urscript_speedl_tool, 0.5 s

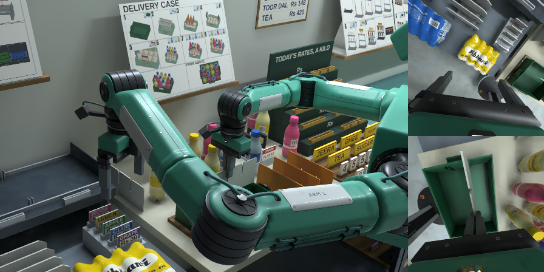R 123 753 1340, 0 100 0, -68 0 73, 2. L -129 592 990, 1 100 0, 46 0 89, 110. Base. Camera 901, 3 43 90, 100 -7 0

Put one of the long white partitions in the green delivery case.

speedl(in_tool([0.001, -0.002, 0.044, 0.00, -0.01, 0.01]), a=5) # right
rq_move(254) # right
speedl(in_tool([0.000, -0.001, 0.000, 0.00, 0.00, 0.00]), a=5) # left
rq_move(0) # left
set_base([0.000, 0.000, 0.000])
